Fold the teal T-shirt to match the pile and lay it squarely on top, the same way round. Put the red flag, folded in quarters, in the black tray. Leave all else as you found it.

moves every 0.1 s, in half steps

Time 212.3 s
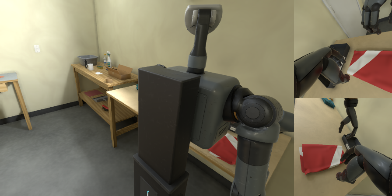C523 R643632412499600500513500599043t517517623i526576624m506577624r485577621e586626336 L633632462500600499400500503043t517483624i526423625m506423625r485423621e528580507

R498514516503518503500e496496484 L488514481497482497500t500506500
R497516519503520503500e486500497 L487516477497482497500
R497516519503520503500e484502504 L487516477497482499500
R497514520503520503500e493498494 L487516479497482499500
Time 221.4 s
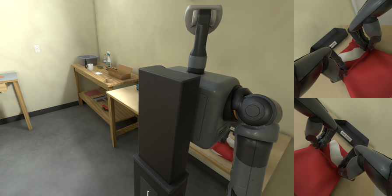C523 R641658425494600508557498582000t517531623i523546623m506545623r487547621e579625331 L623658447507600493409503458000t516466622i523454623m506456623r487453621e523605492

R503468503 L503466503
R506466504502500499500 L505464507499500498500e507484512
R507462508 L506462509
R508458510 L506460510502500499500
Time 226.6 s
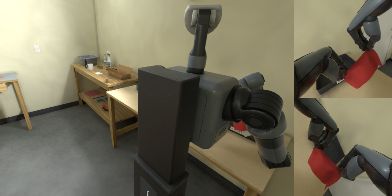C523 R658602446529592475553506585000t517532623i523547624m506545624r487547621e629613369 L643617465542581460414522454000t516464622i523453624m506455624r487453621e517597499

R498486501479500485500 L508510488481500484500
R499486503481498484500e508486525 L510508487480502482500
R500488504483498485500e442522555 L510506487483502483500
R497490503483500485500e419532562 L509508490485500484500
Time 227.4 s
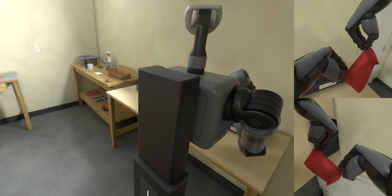C523 R658597446549572451555518582000t517532623i523547624m506545624r487547621e617614385 L648619458559554440420529448000t515464622i523454623m506454624r487453621e512610487

R499490503481500484500e485496517 L512508487483500483500
R499492503484500487500e492496512 L510508487484500487500
R499494503487500490500e495498509 L507510491487500490500
R500496500491500493500 L506504493493500492500
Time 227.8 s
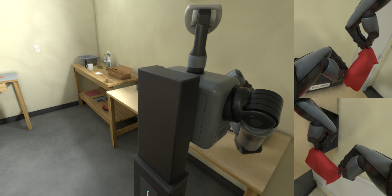C523 R658595447555562444557522579000t517533623i523547624m506545624r487547621e615614388 L650620456563541435423531445000t515464622i523454623m506454624r487453621e513615480

R499496498494500496500 L502504495496500495500
hold
R500500500
hold
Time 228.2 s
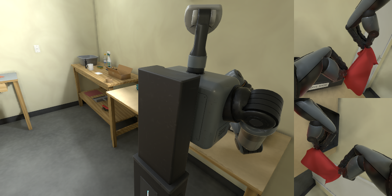C523 R658595446556560443557522579000t517533623i523547624m506545624r487547621e616613388 L650620456564540434423531444000t515464622i523453623m506454624r487453621e513616478

hold
hold
L500500500
hold
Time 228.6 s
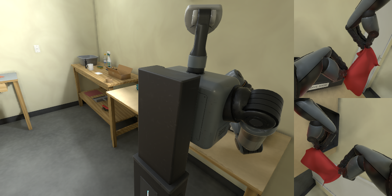C523 R658595446556560443557522579000t517533623i523547624m506545624r487547621e616613388 L651620456564540434423531444000t515464622i523453623m506454624r487453621e513616478

hold
hold
hold
hold
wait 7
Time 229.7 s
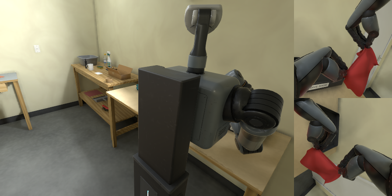C523 R658595446556560443557522579000t517533623i523547624m506545624r487547621e616613388 L651620456564540434423531444000t515464622i523453624m506454624r487453621e513616478

hold
hold
hold
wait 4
Lt505474489i499516492m500507496r500498501
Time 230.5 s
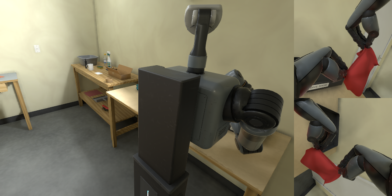C523 R658595446556560443557522579000t517533623i523547624m506545624r487547621e616613388 L651620456564540434423531444000t515464622i523453624m506454624r487453621e513616478

Lt503488496i500501498m500495499r499491501
Lt502508501i502482502m500478503r498481501
Lt502516502i502478502m500477501r498479501
Lt502519502i502480500m500481500r499487500
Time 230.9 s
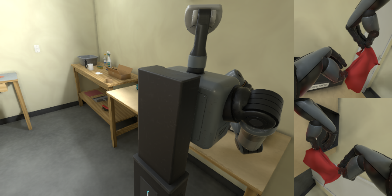C523 R658595446556560443557522579000t517533623i523547624m506545624r487547621e616613388 L651620456564540434423531444014t517469622i525440625m506436626r486436622e513616478

Lt500511501i501487499m500491498r499491499
Lm500496499
Li500497500
hold
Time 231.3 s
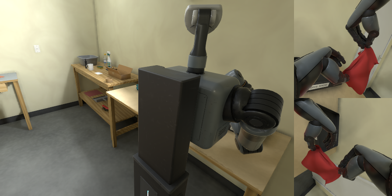C523 R658595446556560443557522579000t517533623i523547624m506545624r487547621e616613388 L651620456564540434423531444036t517480623i526427624m506427624r485427621e513616478

hold
hold
hold
hold
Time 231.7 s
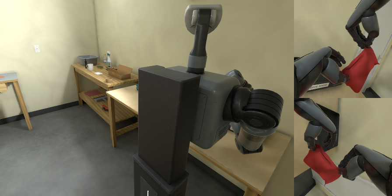C523 R658595446556560443557523579000t517533623i523547624m506545624r487547621e616613388 L651620456564540434423531444036t517480623i526427624m506427624r485427621e513616478

hold
hold
hold
hold
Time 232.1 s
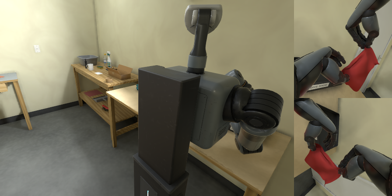C523 R658595446556560443557523579000t517533623i523547624m506545624r487547621e616613388 L651620456564540434423531444036t517480623i526427624m506427624r485427621e513616478

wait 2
L503500497
L505500496
L506500493
L509502490
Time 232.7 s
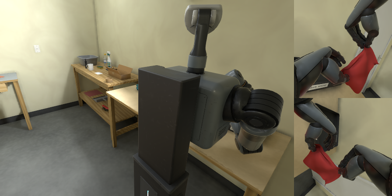C523 R658595446556560443557523579000t517533623i523547624m506545624r487547621e616613388 L651620455564540434423531444036t517480623i526427624m506427624r485427621e514617478

L509502490
L509502490
L507502491
L506500493
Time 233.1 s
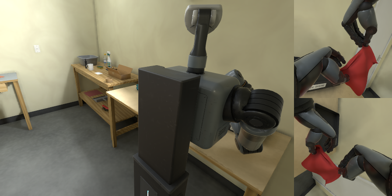C523 R658595446556560443557523579000t517533623i523547624m506545624r487547621e616613388 L653621453564540434423531444036t517480623i526427624m506427624r485427621e516618476

L505500496
L503500497
L501500497
hold
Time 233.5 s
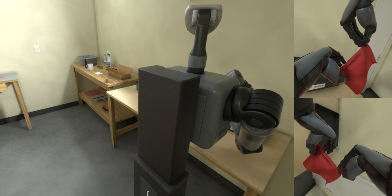C523 R658595446556560443557523579000t517533623i523547624m506545624r487547621e616613388 L654621452564540434423531444036t517480623i526427624m506427624r485427621e516618475

hold
hold
hold
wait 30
L503502497t500499500r500501500
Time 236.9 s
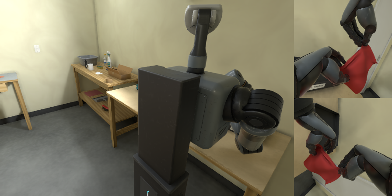C523 R658595446556560443557523579000t517533623i523547624m506545624r487547621e616613388 L654621452564540434423531444036t517480623i526427624m506427624r485427621e516618475

L505502496t500495500i500504500m500504500r500505500
L503502497
Lt500496500i500504500m500504500r500505500
Lt500496500i500504500m500504500r500505500
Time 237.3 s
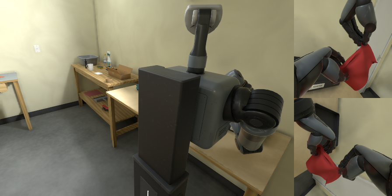C523 R658595446556560443557523579000t517533623i523547624m506545624r487547621e616613388 L655621451564540434423531444028t517475623i526431624m506431624r486432621e517619474

Li500504500m500504500r500505500
Lt500497500i500504500m500504500r500505500
Lt500497500i500504500m500504500r500505500
Lt500496500i500504500m500504500r500505500
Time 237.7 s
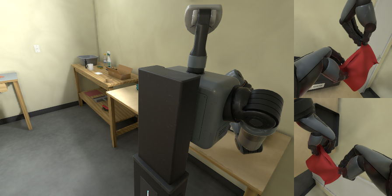C523 R658595446556560443557523579000t517533623i523547624m506545624r487547621e616613388 L655621451564540434423531444020t517472623i525435624m506436624r486438621e517619474

Lt500496500i500504500m500504500r500505500
Lt500496500i500504500m500504500r500505500
Lt500496500i500504500m500504500r500505500
Lt500496500i500504500m500504500r500505500
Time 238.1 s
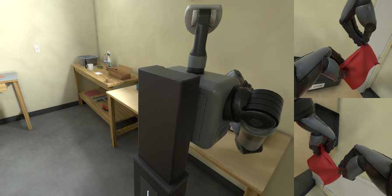C523 R658595446556560443557523579000t517533623i523547624m506545624r487547621e616613388 L655621451564540434423531444009t517467623i525441625m506441624r487445621e517619474

Lt500496500i500504500m500504500r500506500
Lt500496500i500505500m500504500r500506500
Lt500496500i500505500m500504500r500505500
Lt500496500i500505500m500504500
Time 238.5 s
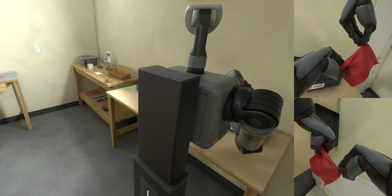C523 R658595446556560443557523579000t517533623i523547624m506545624r487547621e616613388 L655621451564540434423531444001t517463624i524445625m506446624r487451621e517619474

Lt500495500i500505500m500505500
Lt500494500i499506499m500505500
Lt500497499i499506498m500506499
Lt501486496i499509497m500504498
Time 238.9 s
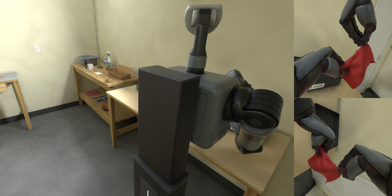C523 R658595446556560443557523579000t517533623i523547624m506545624r487547621e616613388 L655621451564540434423531444000t517465625i524448625m506448626r487452621e517619474

Lt503472489i499516493m500508495
Lt505460481i498523489m500512493
Lt506459479i498524488
hold
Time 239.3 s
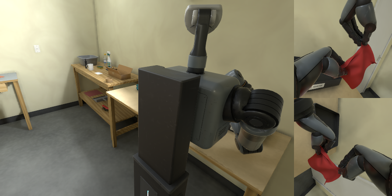C523 R658595446556560443557523579000t517533623i523547624m506545624r487547621e616613388 L655621451564540434423531444000t517463625i524448625m506447626r487452621e517619474

hold
hold
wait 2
R500500500505500502500 L498498505504500505500
R501502502509500507500 L494496511510500509500
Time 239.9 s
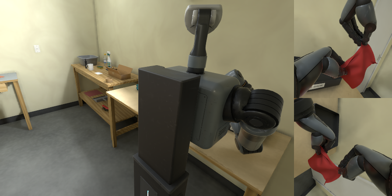C523 R658595446555561443557522579000t517533623i523547624m506545624r487547621e615613388 L655621452563541435423531445000t517463625i524448625m506447626r487452621e517618475

R503506501516500513500 L489494515514500514500
R503506501519500516500 L488490518517500517500
R503506501520500518500e490506497 L488490520520500518500
R505506502522500517500e503504492 L488490520520498518500
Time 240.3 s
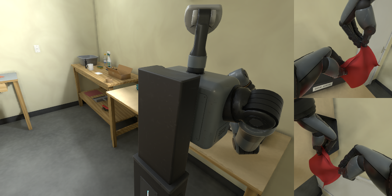C523 R658597447548574453555517582000t517533623i523547624m506545624r487547621e613615388 L652620456558556441419528448000t517463625i524447625m506447626r487452621e517613484

R505508502521500515500 L488492520520498518500
R504508500519500516500 L488492520520500518500e505458545
R504508500520500518500e496506491 L487490520520500518500e507454545
R503508501520500518500e509504484 L487492520520500518500
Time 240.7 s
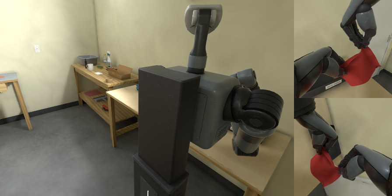C523 R659599448537586465553511584000t517533623i523547624m506545624r487547621e612616386 L649619461549572451416525452000t517463625i524447625m506447626r487452621e518604493

R504508500522502517500e512506480 L488492518520500518500
R506508500522502517500e511506479 L492490518520500518500
R506510504519500516500e509506479 L496490517520500518500
R507514506519500516500e508506477 L498490516520500518500
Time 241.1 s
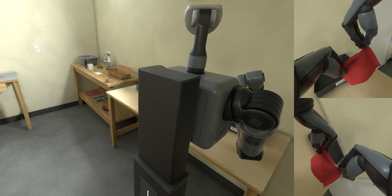C523 R660601449527594478553505585000t516533623i523547624m506545624r487547621e614617382 L647618465540583462413521455000t517463625i524447626m506447626r487452621e521596499

R505514507520498518500e509508473 L497488514520500518500
R506514504520500518500e508506471 L499488513520500518500
R506514504522500517500e506508472 L501488513520500518500
R507514506522500517500e505508470 L501488513520500518500
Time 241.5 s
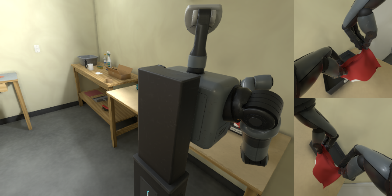C523 R661605451512599494553498585000t516533623i523547624m506545624r487547621e616619376 L646616469527594477411515458000t517462625i524447626m506447626r487452621e527589503

R507514506520500518500e507506469 L499490513520500518500
R507514506520500518500e506506467 L499490513520500518500
R506514504519500514500e506506467 L500490511517500517500
R503512503515500511500e509502468 L500492511516500513500
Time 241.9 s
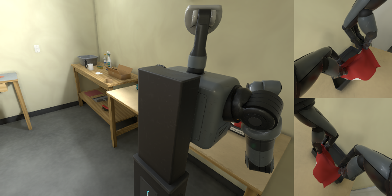C523 R662608453500600509553493584000t516533623i523547624m506545624r487547621e617620369 L645614472514599491409510460000t517462625i524447626m506447626r487452621e534583504

R503508503510500509500e509500475 L499494509512500508500
R503506501507500508500e506500483 L500496504507500506500
hold
hold
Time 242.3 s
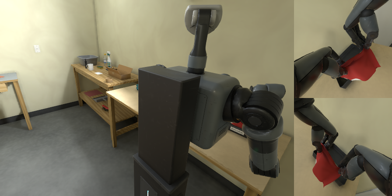C523 R662609453494599515554491584000t516533623i523547624m506545624r487547621e619620365 L645613474509600497408508460000t517462625i524447626m506447626r487452621e537581505

hold
hold
hold
hold
